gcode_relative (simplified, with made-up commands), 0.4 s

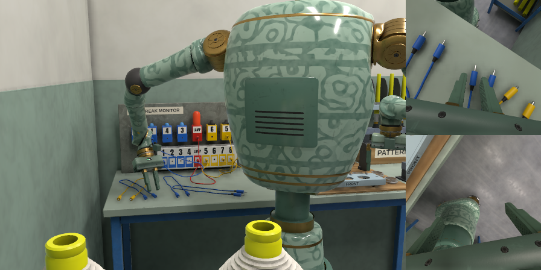R 363 -242 133, 0 0 -100, 0 -100 0, 110. L 102 556 36, -29 -42 -86, -83 56 0, 24. Base. Camera -1039 -239 470, 88 45 -17, 45 -89 -1

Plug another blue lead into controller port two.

T2 G91 G1 X-3.3 Y-1.3 Z-16.5 A-0.7 B0.6 C0.7 S24.1
